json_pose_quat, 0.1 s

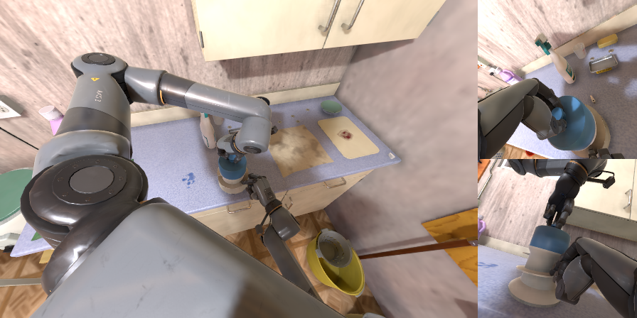R 393 167 63, 21 80 -56, 53 39 75, 0, tips 24 44 81, 23 47 124, 6 44 75, -13 40 67. L 407 234 177, -1 0 -100, -25 -97 0, 16, tips 17 -28 123, 25 -61 124, 6 -60 124, -13 -40 65. Base. Head 30 54. Camera 114 36 649, 51 29 -81, 50 -87 0
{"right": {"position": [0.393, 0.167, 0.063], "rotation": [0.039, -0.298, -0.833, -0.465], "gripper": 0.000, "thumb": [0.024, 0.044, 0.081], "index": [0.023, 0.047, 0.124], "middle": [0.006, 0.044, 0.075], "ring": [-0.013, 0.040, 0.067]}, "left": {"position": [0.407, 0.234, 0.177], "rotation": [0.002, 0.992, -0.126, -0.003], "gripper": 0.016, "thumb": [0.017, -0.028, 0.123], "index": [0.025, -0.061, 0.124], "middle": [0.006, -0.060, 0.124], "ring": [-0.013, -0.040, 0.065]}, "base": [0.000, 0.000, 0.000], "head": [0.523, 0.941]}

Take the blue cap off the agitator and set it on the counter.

{"right": {"position": [0.392, 0.167, 0.060], "rotation": [0.038, -0.299, -0.833, -0.464], "thumb": [0.024, 0.044, 0.080], "index": [0.023, 0.043, 0.123], "middle": [0.006, 0.043, 0.075]}, "left": {"position": [0.407, 0.234, 0.178], "rotation": [0.002, 0.992, -0.126, -0.002], "gripper": 0.000, "thumb": [0.020, -0.057, 0.113], "index": [0.024, -0.047, 0.119], "middle": [0.006, -0.047, 0.118], "ring": [-0.013, -0.040, 0.062]}}
